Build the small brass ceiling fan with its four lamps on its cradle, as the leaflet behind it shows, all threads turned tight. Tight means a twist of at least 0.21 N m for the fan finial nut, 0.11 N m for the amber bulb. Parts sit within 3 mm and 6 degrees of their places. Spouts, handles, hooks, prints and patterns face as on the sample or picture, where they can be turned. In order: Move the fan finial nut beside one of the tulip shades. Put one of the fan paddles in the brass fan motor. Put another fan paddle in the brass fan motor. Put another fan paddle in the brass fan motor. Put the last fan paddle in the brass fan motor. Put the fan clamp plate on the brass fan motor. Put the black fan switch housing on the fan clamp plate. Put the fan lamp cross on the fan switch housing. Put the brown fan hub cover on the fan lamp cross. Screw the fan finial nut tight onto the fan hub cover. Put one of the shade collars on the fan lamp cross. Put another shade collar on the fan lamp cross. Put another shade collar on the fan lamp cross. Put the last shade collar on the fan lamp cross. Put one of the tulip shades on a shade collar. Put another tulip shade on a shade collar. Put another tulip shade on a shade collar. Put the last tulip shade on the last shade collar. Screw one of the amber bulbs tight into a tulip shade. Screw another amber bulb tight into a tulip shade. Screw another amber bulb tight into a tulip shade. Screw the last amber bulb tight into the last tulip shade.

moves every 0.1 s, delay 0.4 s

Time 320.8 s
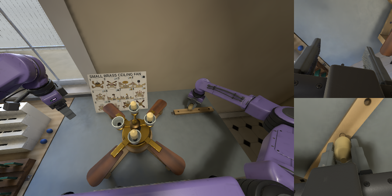C548 R584651364500600500421500562031e618574290 L411594312500600500578500438081e371560242

R442462474499456500500
R441462474499456500500
R440462474500455500500
R440462474500456500500e480486517
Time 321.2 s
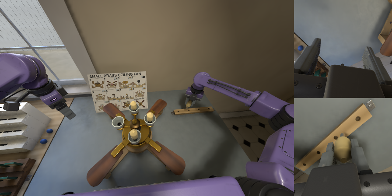C548 R573637359500600501407500536031e618570289 L411594312500600500578500438081e371560242

R440462474500455500500e476486519
R441463474499456500500e473486520
R441463474499456500500e468484521
R441463474499456500500e465484520
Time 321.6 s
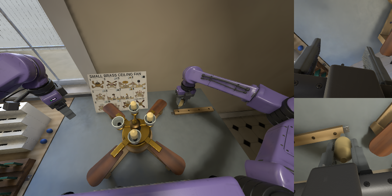C548 R552623350500600500401500484031e614565293 L411594312500600500578500438081e371560242

R441462474500456500500e461485520
R441464474500456500500
R440466473499455501500
R438474473499454501500
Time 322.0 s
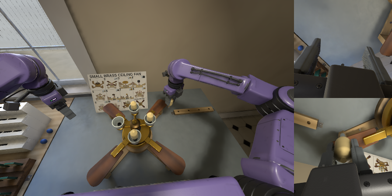C548 R532610340500600500424501435031e605560299 L411594312500600500578500438081e371560242

R436481472500452501500
R434490471500451500500e441505515
R433496471500450500500e437511513
R433501471500451500500e434520510
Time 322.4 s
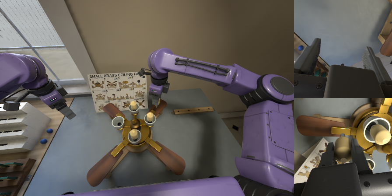C548 R511597331501600500470501405031e590554306 L411594312500600500578500438081e371560242

R437505473500453501500e435527506
R449513477500462501500e446532503
R463521484500472501500e461532501
R480524492500485501500e479527501
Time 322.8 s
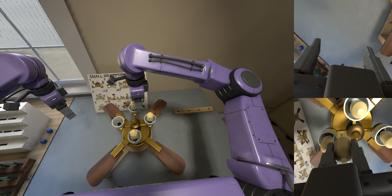C548 R488592320501600500529500404031e569554311 L411594312500600500578500438081e371560242

R492521497500493501500e492522501
R500513500e500514502
hold
R501501500
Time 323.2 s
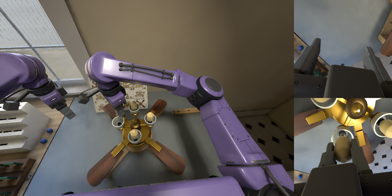C548 R469595312501600500571499430031e550563312 L412594312500600500578500438081e371560242

hold
hold
R500500500
R499502499
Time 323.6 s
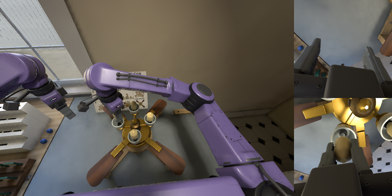C548 R467601311500600500575500434031e547570312 L411595312500600500578500438081e371560241

R499504498
R498505497
R498506497
R497506497
R498506498
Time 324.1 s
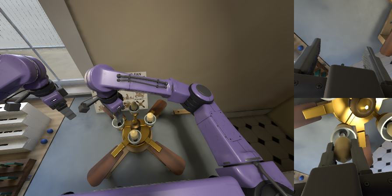C548 R467602311500600500575500434031e547570313 L411595312500600500578500438081e371560242

R499505498
R500505499
R500505500
R500506500
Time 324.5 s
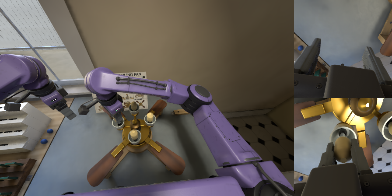C548 R466604310500600500575500434031e547571313 L412595312500600500578500438081e371560242

R500506500
R500506500
R500505500
R500504500
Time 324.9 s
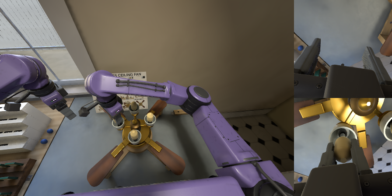C548 R465606309500600500575500434031e547573313 L412595312500600500578500438081e371560242

hold
R500500500
hold
hold
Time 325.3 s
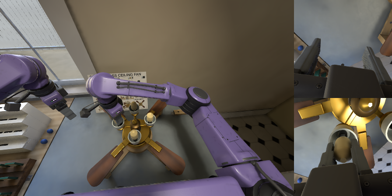C548 R465608309500600500575500434031e547574313 L411595312500600500578500438081e370560242

hold
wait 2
R500500499500525500500
R500501499500549500500e505480500
R500501499500568500500
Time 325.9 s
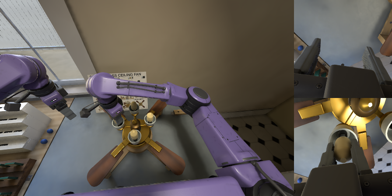C548 R465608309500600500575500434030e547574313 L411595312500600500578500438081e371560242

R500501499500572500500e503469497
R500501499500573499500
R500501499500573499500e502469494
R500501499500573499500
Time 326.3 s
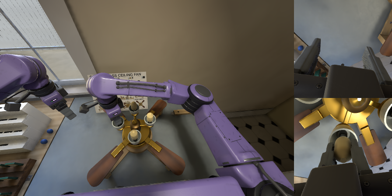C548 R465608309500600500548500412030e547571313 L411595312500600500578500438081e370560241

R500501499500573500500
R500501499500573500500e499467489
R500501499500572500500
R500501499499572500500
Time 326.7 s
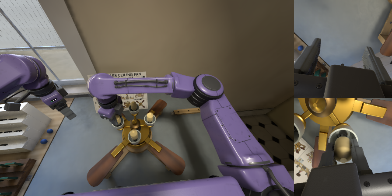C548 R465608310500600500462500407030e549559311 L411595312500600500578500438081e370560242

R500501499499572500500e495469484
R500501499499573500500
R500501499500573500500e492472481
R500501499500573500500
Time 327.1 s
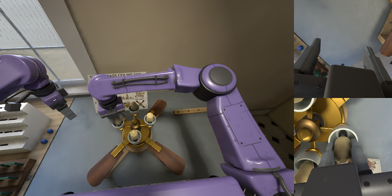C548 R465608310500600501404500471030e549548308 L411595312500600500578500438081e370560242

R500501499500572500500
R500501499500572500500e488474475
R500501499500572500500
R500501499500572500500
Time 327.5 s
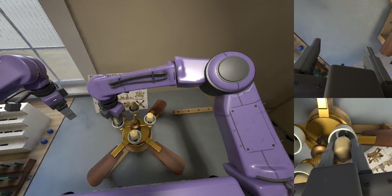C548 R465608310500600500411500546031e547537301 L411595312500600500578500438081e370560242

R500501499500572500500
R500501499500572499500e482482470
R500501499500573500500e485488476
R500501499500573500500e489493484
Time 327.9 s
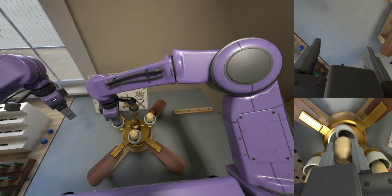C548 R466608310500600500491500600031e544527293 L411595312500600500578500438081e370560242

R500501499500573500500e494497492
R500501499499572500500e497499498
R500501499500572500500e499501501
R500501499500572500500e500501502
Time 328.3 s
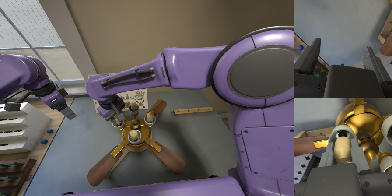C548 R466608310500600500563500578030e538521283 L411595312500600500578500438081e371560242

R500501499500572500500e500501501
R500501499500572500500e498500498
R500501499500568500500e495498494
R500501499500548500500
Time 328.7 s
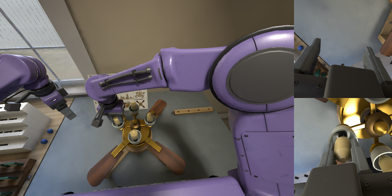C548 R466609309500600501599500489030e537520280 L412595312500600500578500438081e371560242

R500500499500524500500
hold
hold
hold
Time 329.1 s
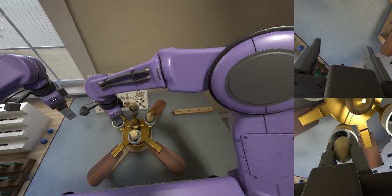C548 R465609309500600500557500418030e536519279 L411595312500600500578500438081e371560241

R500500499500497500514
R500500499500491500500
R500500499500471500500e510506515
R501500500500450500500
R501501501499435500500
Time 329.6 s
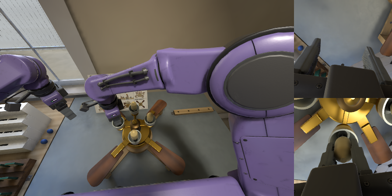C548 R465609309500600500546500411030e535519278 L411595312500600500578500438081e371560241

R501500501499430500500e518518531
R500500501500430500500
R500500500500430500500e517523530
R500500500500430500500
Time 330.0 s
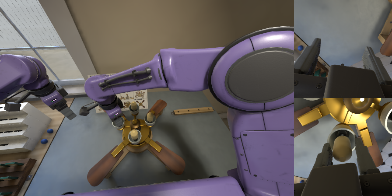C548 R465609309500600500570500429044e538521282 L412595312500600500578500438081e371560242

R501500500500429500500e513527526
R501500501500429500500
R501500501500430500500e510530523
R500500500500430500500
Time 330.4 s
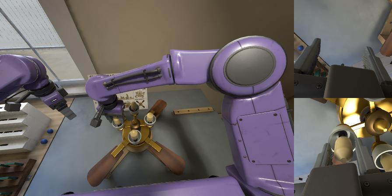C548 R465609309500600500600500506044e543527292 L411595312500600500578500438081e371560242

R500500500500430500500e506532520
R500500500500429500500
R500500500500429500500e503532515
R500500500500430500500e501532513
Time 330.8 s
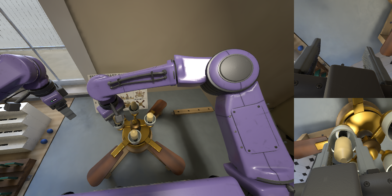C548 R466609309500600500560500580044e547536301 L411595312500600500578500438081e371560242

R500501500500430499500
R500500500500430500500e498532510
R499500500500429500500
R499500500500429500500e497534507
